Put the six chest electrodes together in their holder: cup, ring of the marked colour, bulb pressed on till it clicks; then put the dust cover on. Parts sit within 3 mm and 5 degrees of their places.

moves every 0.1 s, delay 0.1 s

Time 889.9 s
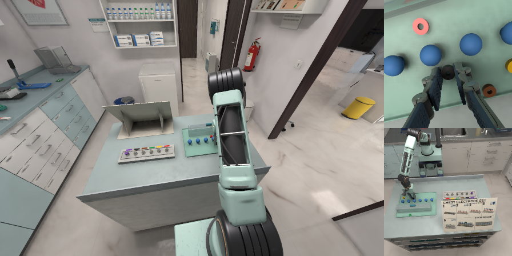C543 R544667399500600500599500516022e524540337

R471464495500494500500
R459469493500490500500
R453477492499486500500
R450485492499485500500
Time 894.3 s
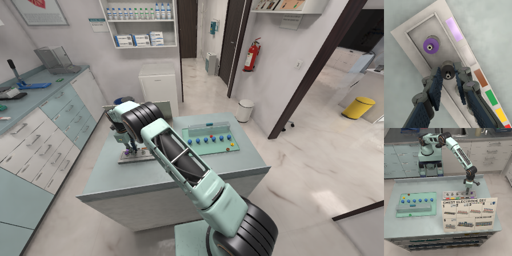C543 R408661374500600501513500599022e468557319

R500500500500499500511
hold
hold
R500498500
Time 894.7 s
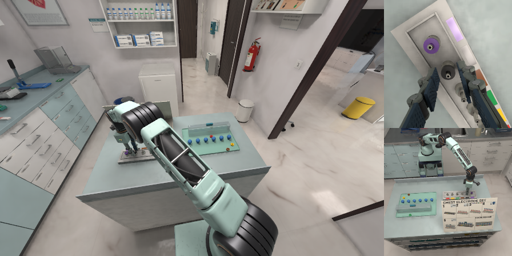C543 R408661374500600501512499599033e468557319

R500489500
R503480500
R516479501
R531483503500500500504
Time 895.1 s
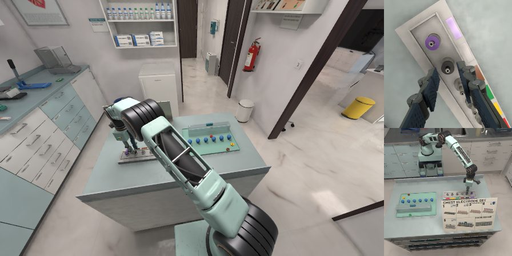C543 R409655374499600501512499599033e469554318

R544489504499499500500
R551494504499498500500
R553498504500497500500e525473499
R554499505500497499500e524476499
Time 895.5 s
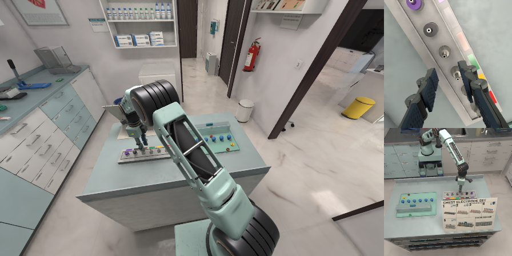C543 R429652376499600501510500599037e479541318

R553500504499497499500e525481501
R554502505499497499500
R554502505500497500500
R553502504500497500500
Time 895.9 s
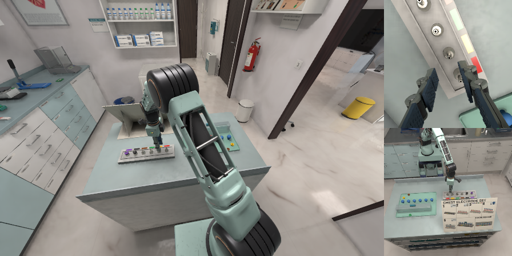C543 R452652378499600500505500600037e490532318

R553502504499497499500
R553503504499497499500
R553503504500496499500
R554502504500496499500
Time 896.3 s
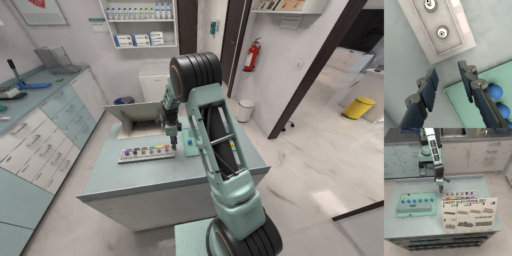C543 R476653380499600500500500600037e502527319

R553502505500497499500
R553502505500497500500
R554503504500497500500
R554502504500497500500e522498503
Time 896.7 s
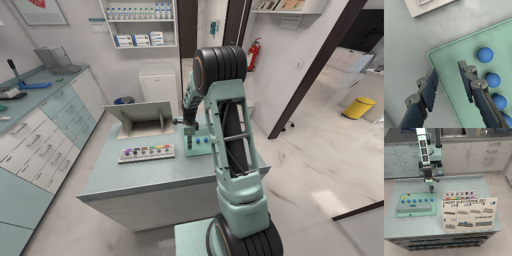C543 R499654382499600500495500600037e514524321

R553502505500497499500e521499503
R552503504500497499500e524501504
R553503504499497499500e526502504
R554502504500497500500e526503504
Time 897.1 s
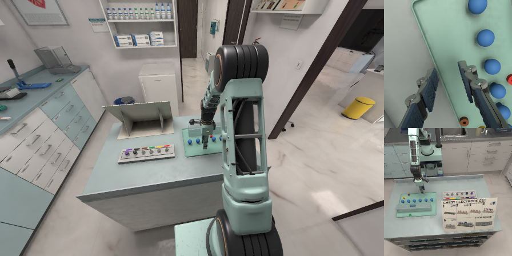C543 R522656384500600500490500600037e525523322

R554502504500497500500
R553503504500497499500
R552504505500497499500
R550505504
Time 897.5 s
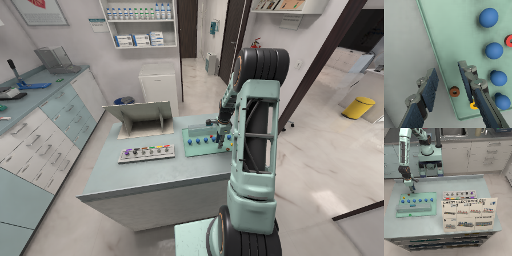C543 R546657386500600500485500599037e537525324

R540506503500499500500
R527507502
R512504502
hold
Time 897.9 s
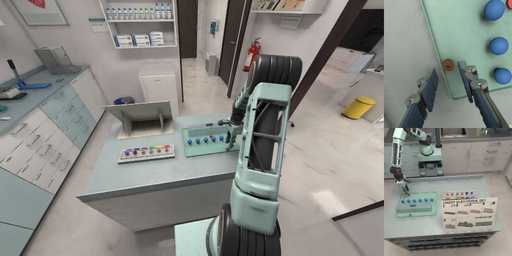C543 R561659387500600500484500599037e546529326

R500500500
hold
R500502500
R500512500
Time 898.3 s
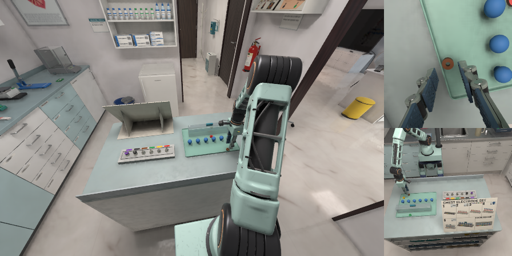C543 R561659388500600500484500599037e547529326

R500522500
R500525500
R500521499
R500512500
